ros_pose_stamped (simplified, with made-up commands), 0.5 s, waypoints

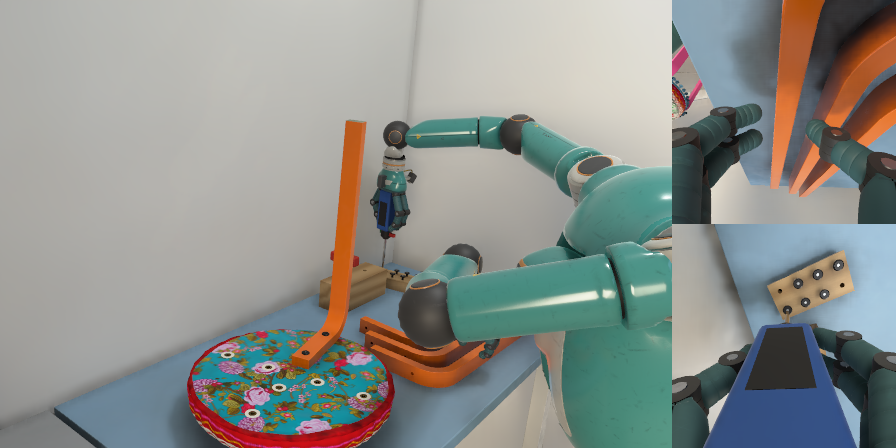R 459 -592 178, 3 -2 -100, -77 64 -3, 36, tips 0 -25 145, 12 28 146, -12 28 146. L 233 -187 61, -22 -41 -88, 87 -49 1, 34, tips 0 26 146, 12 -25 146, -12 -25 147. Base. Camera 364 1021 663, 13 -95 -30, -98 -16 7
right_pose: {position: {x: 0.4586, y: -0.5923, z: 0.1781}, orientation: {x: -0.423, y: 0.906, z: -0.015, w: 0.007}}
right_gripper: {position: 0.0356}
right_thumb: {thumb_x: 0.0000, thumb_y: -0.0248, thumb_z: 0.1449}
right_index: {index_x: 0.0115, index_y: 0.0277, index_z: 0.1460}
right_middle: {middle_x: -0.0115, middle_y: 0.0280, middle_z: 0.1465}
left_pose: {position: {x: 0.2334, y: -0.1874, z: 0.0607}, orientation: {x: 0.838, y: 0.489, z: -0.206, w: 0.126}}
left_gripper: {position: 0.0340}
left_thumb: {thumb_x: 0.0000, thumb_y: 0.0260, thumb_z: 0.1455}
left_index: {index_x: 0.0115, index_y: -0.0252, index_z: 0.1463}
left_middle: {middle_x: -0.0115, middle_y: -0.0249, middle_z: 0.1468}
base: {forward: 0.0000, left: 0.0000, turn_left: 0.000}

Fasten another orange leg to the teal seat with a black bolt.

right_pose: {position: {x: 0.4587, y: -0.5926, z: 0.1677}, orientation: {x: -0.423, y: 0.906, z: -0.015, w: 0.007}}
right_gripper: {position: 0.0205}
right_thumb: {thumb_x: 0.0000, thumb_y: 0.0038, thumb_z: 0.1322}
right_index: {index_x: 0.0115, index_y: 0.0034, index_z: 0.1381}
right_middle: {middle_x: -0.0115, middle_y: 0.0036, middle_z: 0.1389}
left_pose: {position: {x: 0.2275, y: -0.1870, z: 0.0259}, orientation: {x: 0.838, y: 0.490, z: -0.206, w: 0.122}}
left_gripper: {position: 0.0339}
left_thumb: {thumb_x: 0.0000, thumb_y: 0.0259, thumb_z: 0.1458}
left_index: {index_x: 0.0115, index_y: -0.0253, index_z: 0.1463}
left_middle: {middle_x: -0.0115, middle_y: -0.0248, middle_z: 0.1469}
base: {forward: 0.0001, left: 0.0000, turn_left: 0.000}
